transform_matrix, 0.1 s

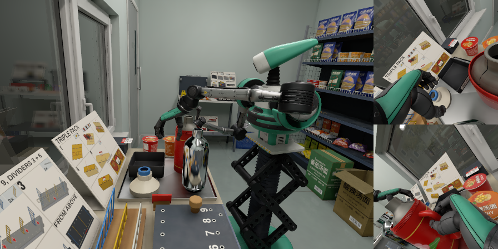R 465 -46 159, 12 98 -13, 99 -12 0, 5, tips 15 36 125, 21 56 125, 4 57 125, -13 58 122, -27 64 109. L 579 158 223, 1 0 -100, -86 51 -1, 56, tips 15 -11 125, 21 -83 126, 4 -82 125, -13 -84 122, -28 -85 109. Base. Camera 702 979 519, -22 -93 -28, -98 21 6
right matrix: 0.013 0.993 0.120 0.465 0.128 -0.120 0.985 -0.046 0.992 0.002 -0.128 0.159; gripper: 0.005; thumb: 0.015 0.036 0.125; index: 0.021 0.056 0.125; middle: 0.004 0.057 0.125; ring: -0.013 0.058 0.122; little: -0.027 0.064 0.109
left matrix: -0.511 -0.859 0.006 0.579 -0.859 0.511 0.000 0.158 -0.003 -0.006 -1.000 0.223; gripper: 0.056; thumb: 0.015 -0.011 0.125; index: 0.021 -0.083 0.126; middle: 0.004 -0.082 0.125; ring: -0.013 -0.084 0.122; little: -0.028 -0.085 0.109
base: 0.000 0.000 0.000

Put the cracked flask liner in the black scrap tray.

right matrix: 0.013 0.993 0.120 0.466 0.128 -0.121 0.984 -0.046 0.992 0.002 -0.128 0.159; gripper: 0.024; thumb: 0.015 0.026 0.125; index: 0.021 0.068 0.125; middle: 0.004 0.068 0.125; ring: -0.013 0.068 0.122; little: -0.027 0.074 0.109
left matrix: -0.458 -0.889 -0.002 0.543 -0.889 0.458 -0.002 0.130 0.003 0.001 -1.000 0.250; thumb: 0.015 -0.012 0.125; ring: -0.013 -0.083 0.122
